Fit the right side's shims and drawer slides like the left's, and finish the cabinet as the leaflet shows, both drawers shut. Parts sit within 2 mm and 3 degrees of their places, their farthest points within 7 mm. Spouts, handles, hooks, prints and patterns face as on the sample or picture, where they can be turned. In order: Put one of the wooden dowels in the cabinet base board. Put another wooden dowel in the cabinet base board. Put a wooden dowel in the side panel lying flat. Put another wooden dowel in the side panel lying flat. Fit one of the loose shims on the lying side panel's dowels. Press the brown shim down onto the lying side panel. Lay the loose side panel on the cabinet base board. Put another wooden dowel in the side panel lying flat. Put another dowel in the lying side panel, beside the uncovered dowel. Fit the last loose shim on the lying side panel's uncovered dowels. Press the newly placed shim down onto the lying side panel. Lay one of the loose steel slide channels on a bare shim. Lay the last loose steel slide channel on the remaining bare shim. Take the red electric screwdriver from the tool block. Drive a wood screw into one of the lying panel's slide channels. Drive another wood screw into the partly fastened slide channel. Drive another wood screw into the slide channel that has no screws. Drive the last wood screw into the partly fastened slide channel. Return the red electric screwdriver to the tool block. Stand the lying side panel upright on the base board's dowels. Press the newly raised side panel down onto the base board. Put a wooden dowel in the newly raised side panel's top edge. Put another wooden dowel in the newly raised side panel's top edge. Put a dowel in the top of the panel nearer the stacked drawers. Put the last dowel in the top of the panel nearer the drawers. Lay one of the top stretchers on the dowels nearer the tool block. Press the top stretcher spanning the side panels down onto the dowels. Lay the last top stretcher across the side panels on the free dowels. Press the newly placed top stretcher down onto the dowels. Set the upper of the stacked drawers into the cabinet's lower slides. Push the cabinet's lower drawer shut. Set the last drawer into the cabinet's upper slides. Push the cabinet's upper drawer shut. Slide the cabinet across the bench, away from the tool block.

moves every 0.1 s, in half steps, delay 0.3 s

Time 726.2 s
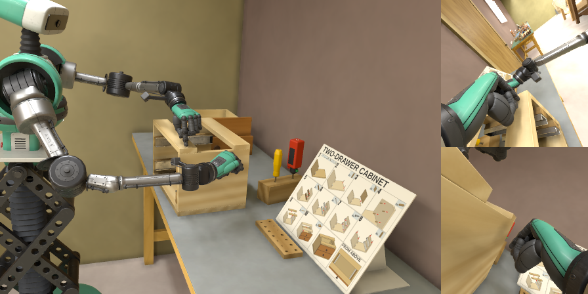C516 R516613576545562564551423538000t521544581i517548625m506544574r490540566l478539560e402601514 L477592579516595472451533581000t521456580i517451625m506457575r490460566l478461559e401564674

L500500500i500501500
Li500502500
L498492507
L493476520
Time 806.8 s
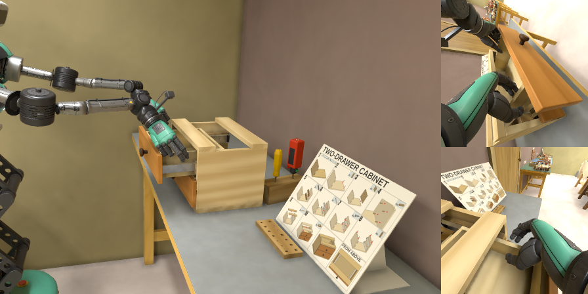C516 R472605585553583518533499406034t515522624i524571625m506571625r490541563l478540556e369563551 L449606652553583518465502594034t515478624i523429626m506429625r490460562l478460557e339566697

Rr500500502l501500501 Ll501500501
Rr500500502l501500501
hold
Ll500501501
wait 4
L502500499
hold
hold
hold
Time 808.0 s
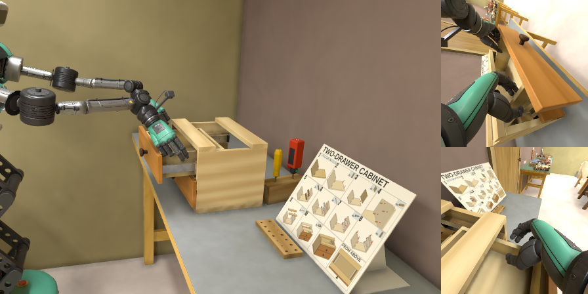C516 R472604585553583518533499406034t515522624i524571625m506571625r490540566l479539559e369563551 L449606652553583518465502594034t515478624i523429626m506429625r490460566l479461560e339566697

R500476500 L500472500
R502448499498496501500 L499446498
R502426499496486505500 L489422496502500496500e499464526
R502422499496476511500r500500499 L473420488504500492500
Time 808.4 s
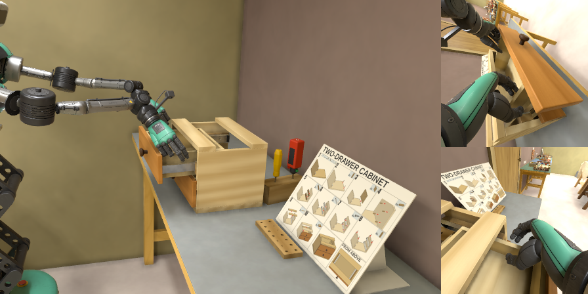C516 R472604585553583518533499406034t515522624i524571625m506571625r490540566l479539559e369562551 L449606652553583518465502594034t515478624i523429626m506429625r490460566l479461560e339565697

R502428499492468513500e498462484 L442438473505500486500
R504436499492466513500e498464487 L413472457506500485500
R504442499491466512500 L396504451508502484500
R502446499490466513500 L399524451508502484500
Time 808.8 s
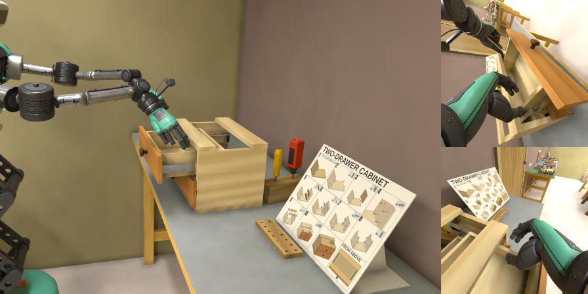C516 R472590585546586522544499410034t515522624i524571625m506571625r490540566l479539559e369556548 L446590650556580520465501594034t515478624i523429626m506429625r490460566l479461560e338559705

R504446499490466513500 L423554460505502484500
R504448499490466513500 L451580474505502484500
R503450500488466511500 L476588488506500488500
R504448502487466510500 L491572494506500491500
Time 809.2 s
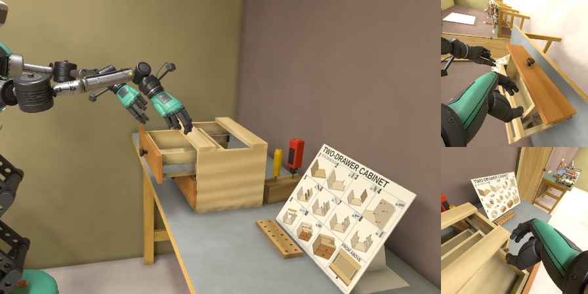C516 R472579585531592525565499424034t515522624i524571625m506571625r490540566l479539559e370550547 L426591641566571524466501594034t515478624i523429626m506429625r490460566l479461560e331564716

R504448502486466508500 L499542498
R503448500486466508500
R501448502486466508500
R500450503486466508500
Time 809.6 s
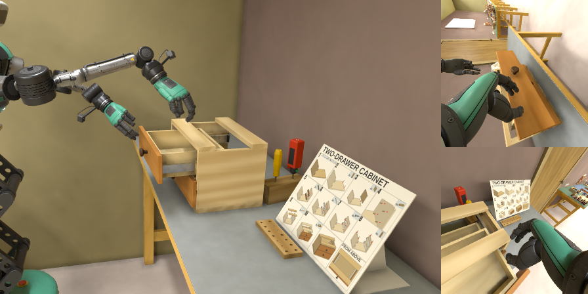C516 R472568585518596524581499442034t515522624i524571625m506571625r490540566l479539559e370545550 L422607639572565526466500594034t515478624i523429626m506429625r490460566l479461560e328574715

R497454502485466506500
R493460500485466504500
R486466498485466504500
R478470497484466502500
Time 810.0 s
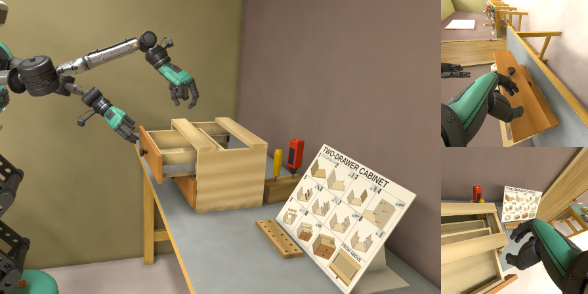C516 R472558585507598517593500463034t515522624i524571625m506571625r490540566l479539559e371539556 L422607639572564526466500594034t515478624i523429626m506429625r490460566l479461560e328574715

R472476496484466502500
R466482495484466502500e489494468
R459488495486466501500e487498455
R454494492484468499500
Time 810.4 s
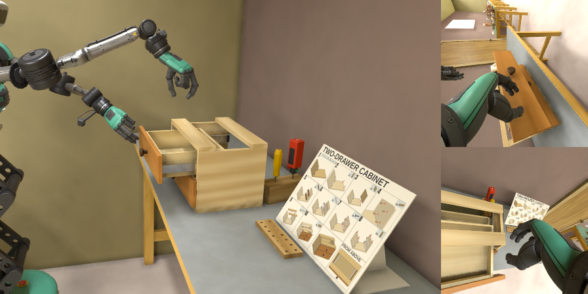C516 R468551585502600507599499487034t515522624i524571625m506571625r490540566l479539559e371536554 L422607639572564526466500594034t515478624i523429626m506429625r490460566l479461560e328573715

R451496491484466499500
R448500491484466499500
R448498494485466496500
R454500495486468495500
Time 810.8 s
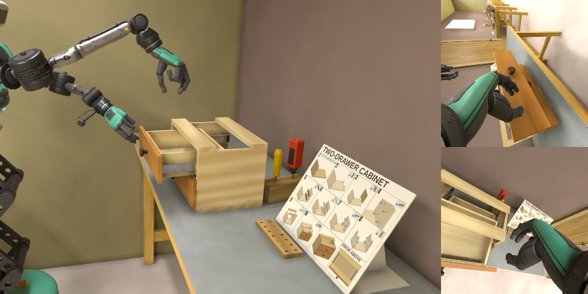C516 R460549583501600496599499511034t515522624i524571625m506571625r490540566l479539559e367537544 L422607639572564526466500594034t515478624i523429626m506429625r490460566l479461560e328573715

R469500496492480499500
hold
hold
L500500500
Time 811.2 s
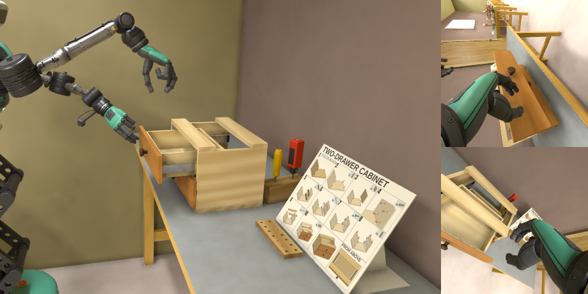C516 R450550582506599486594499534034t515522624i524571625m506571625r490540566l479539559e363539536 L422607639572564526466500594034t515478624i523429626m506429625r490460566l479461560e328573715

hold
hold
R483502498495486496500
R468508497488472494500
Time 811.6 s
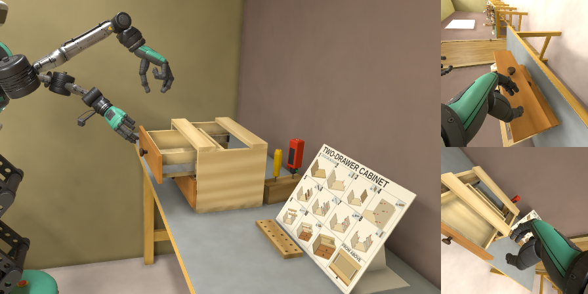C516 R450550582505599485594500535034t515522624i524571625m506571625r490540566l479539559e363539536 L422607639572564526466500594034t515478624i523429626m506429625r490460566l479461560e328573715

R464516495487466492500
R466520495487466492500
R475528496487466492500
R482534499488466491500
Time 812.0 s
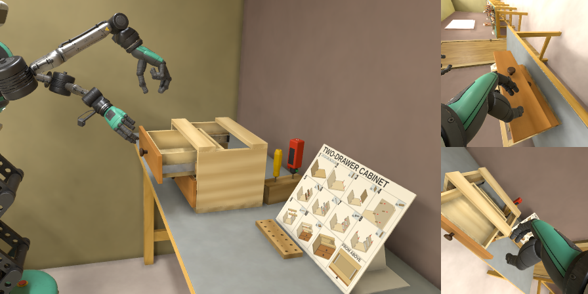C516 R446551581510598481589500547034t515522624i524571625m506571625r490540566l479539559e360541531 L422608639572564526466500594034t515478624i523429626m506429625r490460566l479461560e328573715

R487542500488466491500
R492546499489466488500
R494550499489466488500
R496550498492466489500
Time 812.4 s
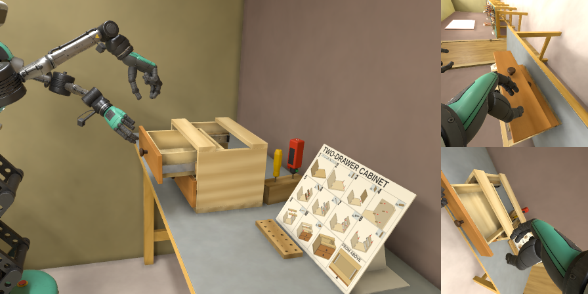C516 R442557580522595476575500567034t515522624i524571625m506571625r490540566l479539559e356545524 L422607639572564526466500594034t515478624i523429626m506429625r490460566l479461560e328573715

R496550501492466489500e478508477
R496550501492466486500
R496550498494466485500
R496550498495466486500
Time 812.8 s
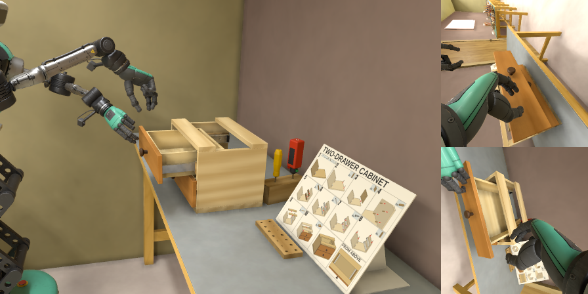C516 R441569580537590476554500584034t515522624i524571625m506571625r490540566l479539559e351548519 L422607639572564526466500594034t515478624i523429626m506429625r490460566l479461560e328574715

R495552496495466486500
R496552498496466485500
R498552497496466485500
R498552497496466485500
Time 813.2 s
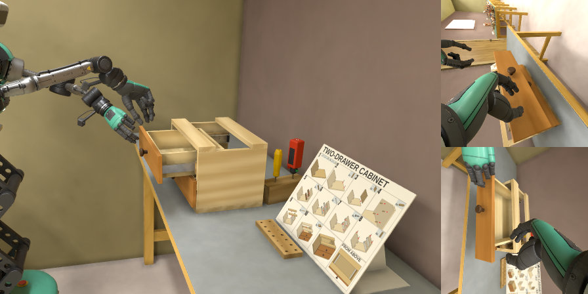C516 R441579580551584483531500595034t515522624i524571625m506571625r490540566l479539559e346551515 L422607639572564526466500594034t515478624i523429626m506429625r490460566l479461560e328574716

R498552497498466484500
R496554495499466486500
R496552495501466484500
R498552497501466484500
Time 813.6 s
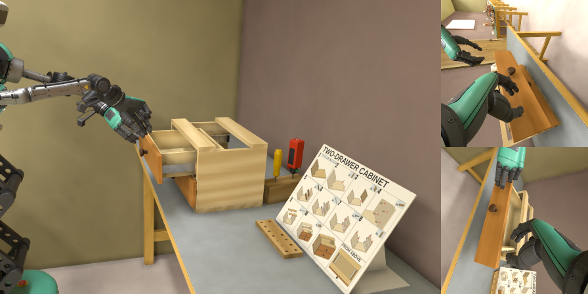C516 R441588580562579493510500599034t515522624i524571625m506571625r490540566l479539559e342554512 L422607639572564526466500594034t515478624i523429626m506429625r490460566l479461560e328574716

R499552496502466483500
R499550496504468485500
R499542496502472486500
R499532498502478489500
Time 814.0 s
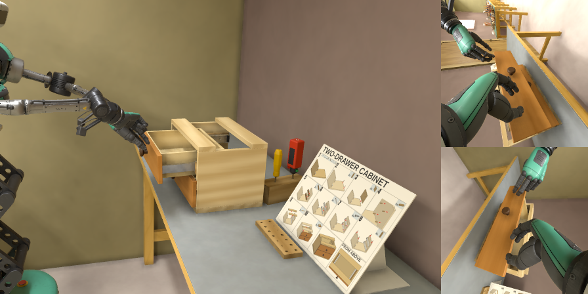C516 R441600580570570512483500599034t515522624i524571625m506571625r490540566l479539559e341557512 L422607639572564526466500594034t515478624i523429626m506429625r490460566l479461560e328574716

R497518500
R498506501502496499500
R500500500500498500500
R500498500
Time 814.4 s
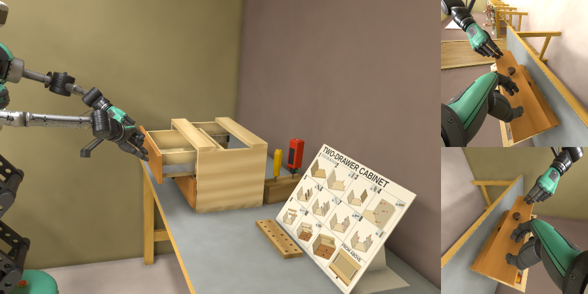C516 R441607580573564524469500595034t515522624i524571625m506571625r490540566l479539559e341560513 L422607639572564526466500594034t515478624i523429626m506429625r490460566l479461560e328574716

hold
R501498502 L503500500
R518500507 L518500507499500498500e503490498
R535500514 L535500514
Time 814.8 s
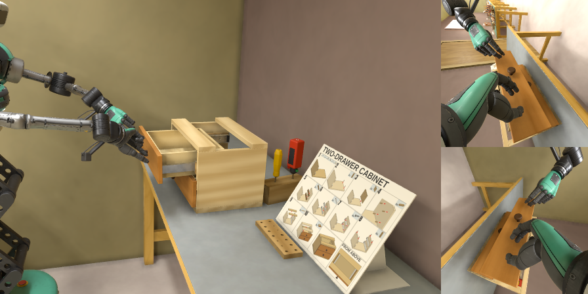C516 R441607580572564525468500595034t515522624i524571625m506571625r490540566l479539559e342560513 L422607639572564526466500594034t515478624i523429626m506429625r490460566l479461560e328574716

R546500518 L545500517
R546502518 L548502517
R546500518e536508535 L548500517
R546502518e539506539 L548498517
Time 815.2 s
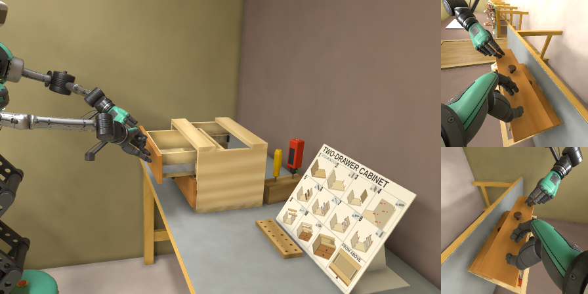C516 R445607582572564525467500595034t515522624i524571625m506571625r490540566l479539559e346562517 L427607640572564526466500594034t515478624i523429626m506429625r490460566l479461560e330572714

R546500518 L546498515
R543502518 L545500517
R545498517500502500500 L545500517
R545498517 L545500517
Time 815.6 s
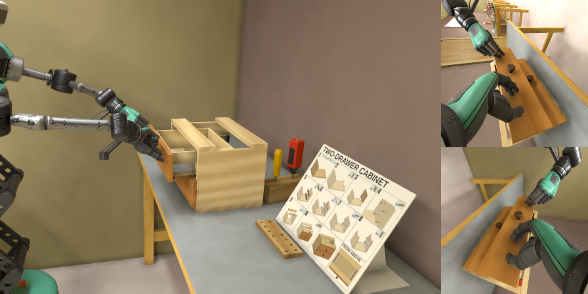C516 R455607585572564525467500595034t515522624i524571625m506571625r490540566l479539559e354564525 L437607644572564526466500594034t515478624i523429626m506429625r490460566l479461560e333569710

R545500517 L545500517
R541502515 L541500515
R534502512 L534498512
R526500511 L527498510
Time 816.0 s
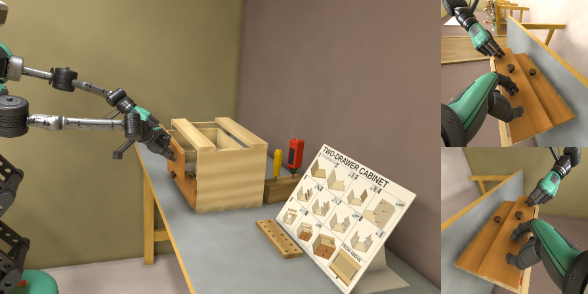C516 R464607589572564525468500595034t515522624i524571625m506571625r490540566l479539559e361566535 L446608647572564526466501594034t515478624i523429626m506429625r490460566l479461560e336567705

R519498508 L520498507
R514500505 L515500506m501499500
R507500502 L508500504502500499500
L506500505m500498501
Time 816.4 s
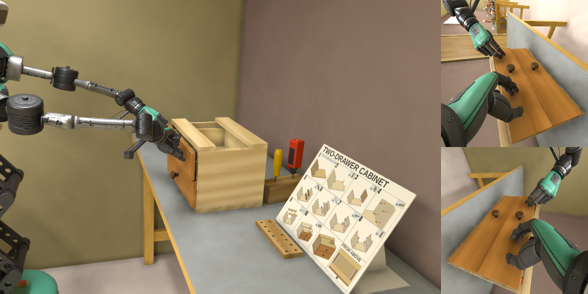C516 R472607591573564525468500595034t515522624i524571625m506571625r490540566l479539559e366566543 L453608649572564525466501594034t515478624i523429626m506429625r490460566l479461560e338565700

R504500502
Lm499498502
R501500502 L502500503
R490500497 L493500500m498497502
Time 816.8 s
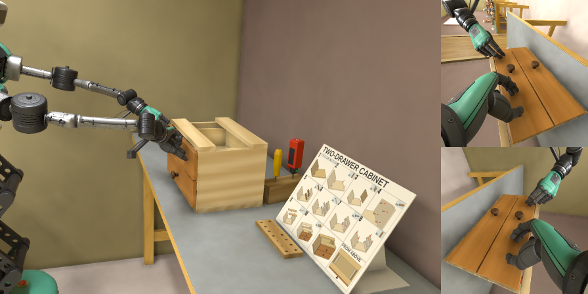C516 R472607591573564525468500595034t515522624i524571625m506571625r490540566l479539559e366566545 L453608649573564525467500594034t515478624i523429626m507430624r490460566l479461560e338565699

R480500493 L482500496m498497502
R474500489 L474502492
R473498490 L472500489m500501500
R481498494e489492476 L481498494m501502499
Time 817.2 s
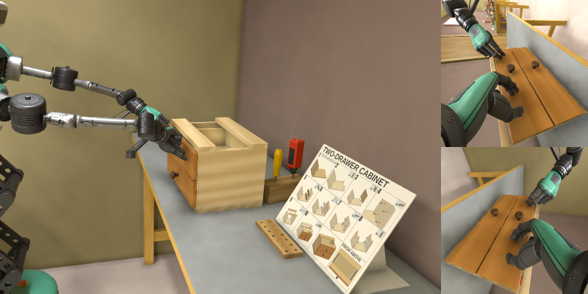C516 R470607591573564524468500595034t515522624i524571625m506571625r490540566l479539559e365566541 L452608649573564526466500594035t515478624i523429626m506427626r490460566l479461560e338565701

Re496492491
R500500500 L498500501
hold
hold
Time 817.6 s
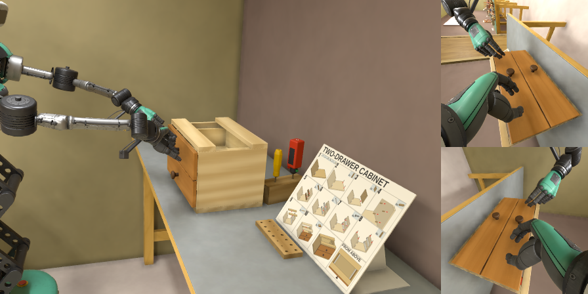C516 R466607590573564525468500595034t515522624i524571625m506571625r490540566l479539559e362566536 L448608648573564526466500594034t515478624i523429626m506429626r490460566l479461560e336566704

hold
hold
hold
hold
hold
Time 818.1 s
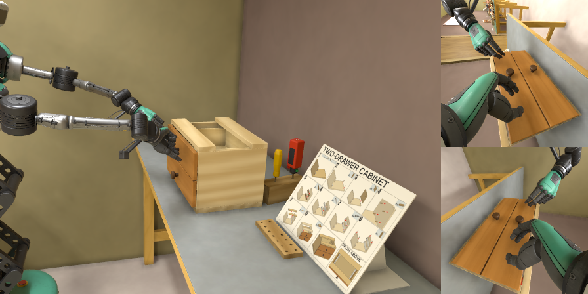C516 R467607590573564525468500595034t515522624i524571625m506571625r490540566l479539559e362566536 L448608648573564526466500594034t515478624i523429626m506429626r490460566l479461560e336566704

Re497516502
Re496526505
Re496530508
Re497526510
R499500498e496526511
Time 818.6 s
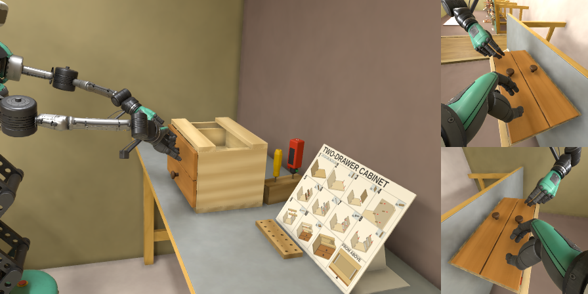C516 R467607590572564525468500595034t515522624i524571625m506571625r490540566l479539559e362568537 L448608648573564526466500594034t515478624i523429626m506429626r490460566l479461560e336566704

R499500498e496526511
Re496518508
hold
hold
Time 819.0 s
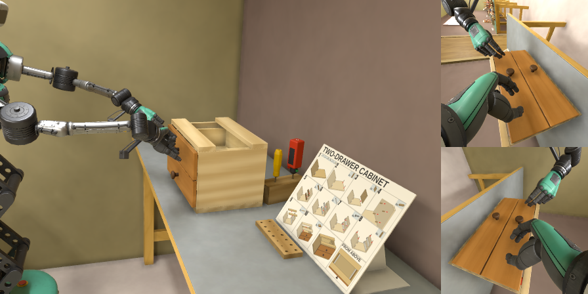C516 R467607590573564525468500595034t515522624i524571625m506571625r490540566l479539559e361574539 L448608648573564526466500594034t515478624i523429626m506429626r490460566l479461560e336566704

hold
R500474500 L497472500
R500450500500502503500 L497448502498500501500e504468512
R495448504497510510500 L491448512497492510500
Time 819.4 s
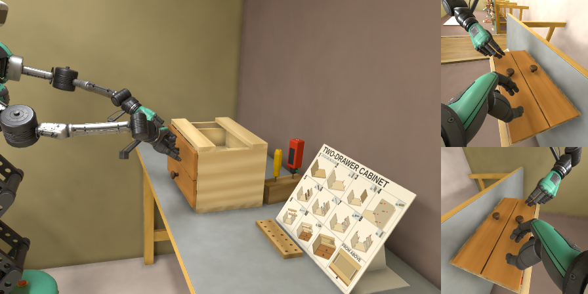C516 R467607590572564525468500595034t515522624i524571625m506571625r490540566l479539559e361575539 L448608648572564526466500594034t515478624i523429626m506429626r490460566l479461560e336566704

R487466510493516518500 L484468522494484519500
R486476511491520522500 L480478527492478526500
R486480511491522524500 L481480532490476527500
R486480511492524526500 L481480532489476528500
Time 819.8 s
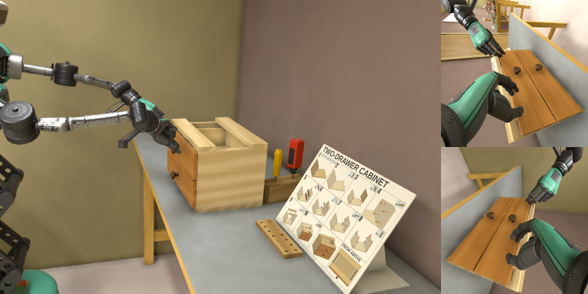C516 R465599590568571517475501597034t515522624i524571625m506571625r490540566l479539559e361571537 L445599651565571529460500591034t515478624i523429626m506429626r490460566l479461560e337561706

R483482510493524528500 L480482533488476527500
R483482510496524528500 L478482531486476525500
R486482511496524528500 L478482531486476525500
R486482511498524527500 L480480533485476526500
